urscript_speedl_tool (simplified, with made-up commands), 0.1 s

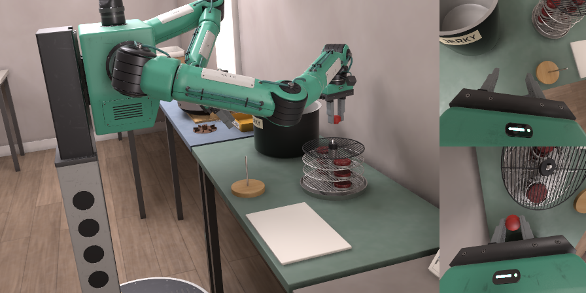R 346 487 1528, 0 100 0, -88 0 -47, 30. L -2 495 1608, 57 82 -5, -9 0 -100, 60. Base. Camera 677, -3 34 94, 100 8 0

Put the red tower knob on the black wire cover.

right: speedl(in_tool([0.057, 0.099, -0.056, 0.00, -0.02, -2.01]), a=5)
right: rq_move(206)
left: speedl(in_tool([0.000, 0.000, 0.000, 0.00, 0.00, 0.00]), a=5)
left: rq_move(115)
set_base([0.000, 0.000, 0.00])
